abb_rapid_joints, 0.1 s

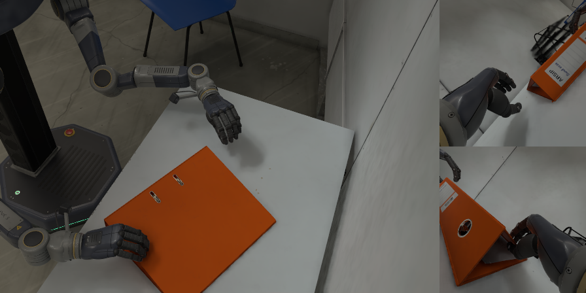R joints 66 66 -70 57 -36 40 94, 673 -408 49, 70 33 -63, 56 30 78, 3, tips 15 39 122, 20 58 125, 3 56 125, -12 52 121, -27 55 110. L joints -32 65 61 56 30 -61 -89, 740 -26 72, 61 -48 -62, -37 53 -77, 38, tips 15 -21 125, 21 -73 125, 4 -73 125, -12 -74 122, -27 -76 109. Torso joints 330. Camera 964 -787 987, -19 61 -77, 93 37 6
T_ROB_R: MoveAbsJ [65.9,66.3,-70.4,56.6,-35.6,40.4,93.6], vmax, fine, tool0;
T_ROB_R: g_MoveTo 3.3;
T_ROB_R: Set_thumb [15.4,39.0,122.0];
T_ROB_R: Set_index [19.5,58.2,124.7];
T_ROB_R: Set_middle [2.9,56.4,124.5];
T_ROB_R: Set_ring [-12.5,52.2,121.1];
T_ROB_R: Set_little [-27.2,54.8,109.6];
T_ROB_L: MoveAbsJ [-32.1,65.4,61.5,56.3,29.9,-60.7,-88.8], vmax, fine, tool0;
T_ROB_L: g_MoveTo 37.5;
T_ROB_L: Set_thumb [14.6,-20.6,124.5];
T_ROB_L: Set_index [20.9,-73.3,125.2];
T_ROB_L: Set_middle [4.1,-72.9,124.8];
T_ROB_L: Set_ring [-12.4,-74.2,121.7];
T_ROB_L: Set_little [-27.5,-76.0,109.3];
Set_torso [330.3];

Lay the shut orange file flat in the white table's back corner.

T_ROB_R: MoveAbsJ [59.2,71.2,-69.2,43.1,-33.5,52.9,92.2], vmax, fine, tool0;
T_ROB_R: g_MoveTo 0.0;
T_ROB_R: Set_thumb [11.4,49.0,119.0];
T_ROB_R: Set_index [20.5,44.2,118.7];
T_ROB_R: Set_middle [4.9,46.4,119.5];
T_ROB_R: Set_ring [-12.5,52.3,121.1];
T_ROB_R: Set_little [-27.2,54.8,109.5];
T_ROB_L: MoveAbsJ [-28.0,66.1,62.1,46.7,38.3,-60.7,-100.7], vmax, fine, tool0;
T_ROB_L: g_MoveTo 37.7;
T_ROB_L: Set_thumb [14.7,-20.3,124.6];
T_ROB_L: Set_index [20.9,-73.4,125.2];
T_ROB_L: Set_middle [4.1,-73.1,124.9];
T_ROB_L: Set_ring [-12.4,-74.1,121.7];
T_ROB_L: Set_little [-27.4,-75.9,109.3];
